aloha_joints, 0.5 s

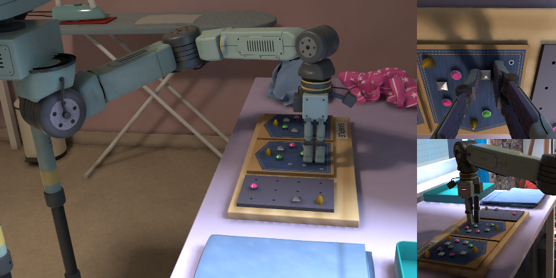R joints -53 100 84 85 81 96 -31, 787 96 49, 0 0 -100, -4 -100 0, 20. Torso joints 526. Camera 761 -970 556, -18 90 -40, 98 17 -6
[-0.924, 1.741, 1.471, 1.481, 1.407, 1.681, -0.535, 0.17, 0.526]

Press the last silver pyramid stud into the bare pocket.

[-0.910, 1.772, 1.447, 1.478, 1.378, 1.707, -0.555, 0.20, 0.526]
